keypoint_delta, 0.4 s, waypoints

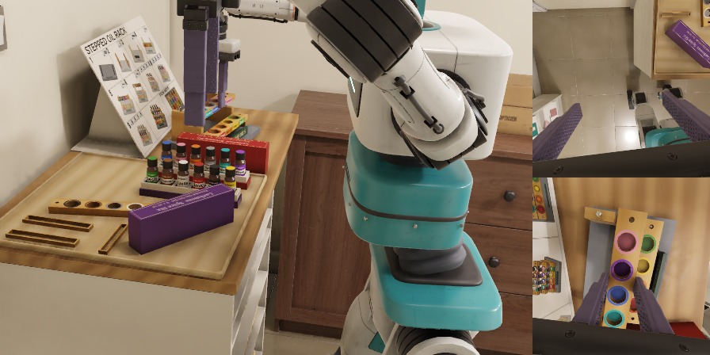R -110 525 1640, 1 100 1, 94 0 -35, 39. L -69 263 830, 0 100 0, 4 0 100, 128. Base. Camera 631, 2 41 91, 100 -6 0

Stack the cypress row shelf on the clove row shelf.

R498508500512500495486500505 L500500500 B500500500
